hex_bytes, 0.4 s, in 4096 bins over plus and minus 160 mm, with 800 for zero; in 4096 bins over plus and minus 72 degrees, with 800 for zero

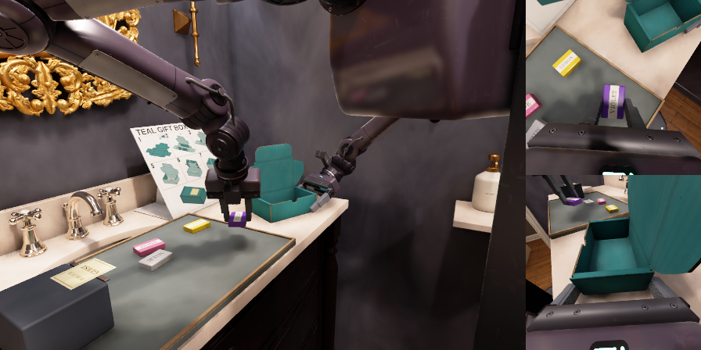R 114 329 938, -74 49 -46, -53 0 85, 106. L -64 260 670, 1 91 43, 100 0 -3, 39. Base. Camera 344, -1 24 97, 100 3 0

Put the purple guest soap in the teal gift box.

7F680A7FD800800800105CAC8DE92A8F98015E1AB6800800800
